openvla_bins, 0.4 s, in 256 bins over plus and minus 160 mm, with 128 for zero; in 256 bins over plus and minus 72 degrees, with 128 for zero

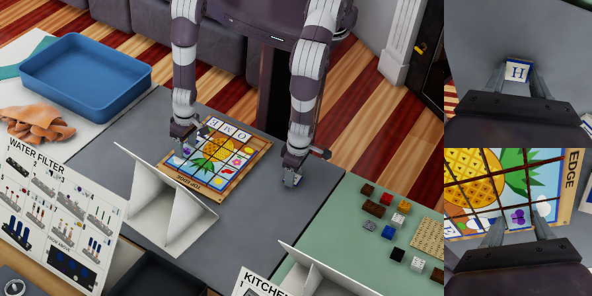R -118 -1 1933, -3 71 70, -56 57 -60, 59. L 222 90 1877, -3 71 70, -50 60 -63, 50. Base. Camera 1389, 3 -71 -70

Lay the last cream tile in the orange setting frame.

128 126 126 128 128 128 155 128 125 125 128 128 128 125 128 128 128
